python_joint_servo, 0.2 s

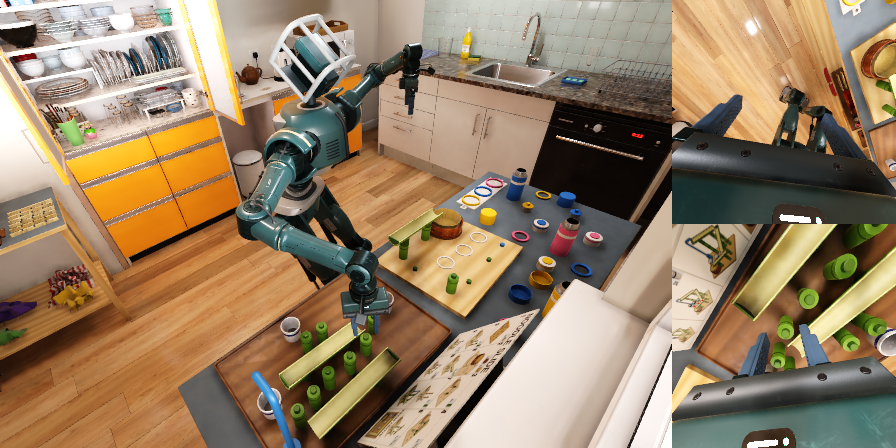R joints 86 81 -95 80 -94 78 -118, 424 -575 141, 5 -8 -100, -88 -47 -1, 43. L joints 145 80 -109 119 -63 116 -116, 302 359 388, 1 0 -100, 34 -94 1, 110. Torso joints 364. Base. Camera 596 -1062 896, -34 71 -62, 92 39 -6
right.servo_j([1.500, 1.415, -1.652, 1.393, -1.633, 1.366, -2.066])
right.gripper.move(0.043)
left.servo_j([2.537, 1.394, -1.901, 2.076, -1.100, 2.019, -2.030])
left.gripper.move(0.110)
torso.move(0.364)
base.move(0.000, 0.000, 0.000)

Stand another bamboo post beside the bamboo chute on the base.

right.servo_j([1.473, 1.462, -1.638, 1.257, -1.559, 1.369, -2.258])
